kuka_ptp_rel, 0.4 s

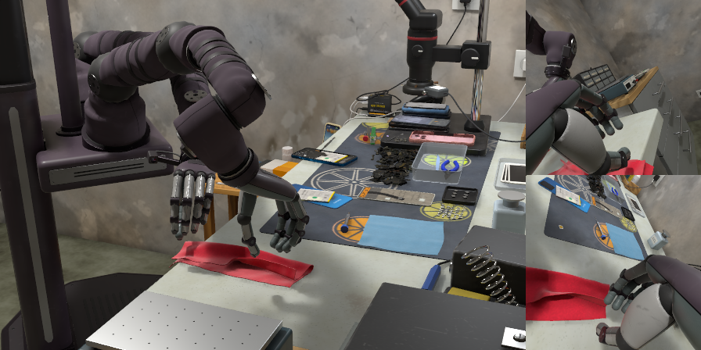R joints 66 49 -48 39 71 94 -111, 193 -827 74, 0 0 -100, 97 26 0, 27, tips 15 21 140, 21 63 141, 4 63 141, -12 64 136, -27 66 121. L joints -62 98 48 43 28 13 -82, 85 -669 57, -31 -56 -77, 17 77 -62, 26, tips 15 -22 140, 21 -63 141, 4 -63 141, -13 -63 136, -27 -66 121. Torso joints 429. Camera -153 -1778 564, 32 88 -34, 94 -35 -3

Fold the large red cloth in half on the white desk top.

R: PTP_REL {A1 -3.05, A2 -0.41, A3 0.04, A4 4.67, A5 -2.62, A6 1.65, A7 -7.74}
R: GRIP(27.0)
L: GRIP(25.7)
